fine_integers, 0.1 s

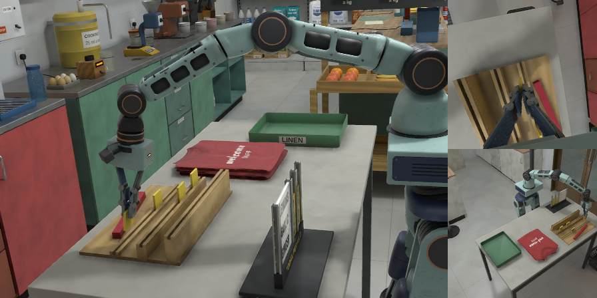R 708 232 928, 15 2 -99, 99 0 15, 5. Base. Camera 90 1330 1498, 29 -90 -33, -96 -29 -7
70763,23249,92839,21531,21454,1863,462,0,0,0

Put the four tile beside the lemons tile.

67074,23074,95684,20418,22582,1577,0,-3,-5,0
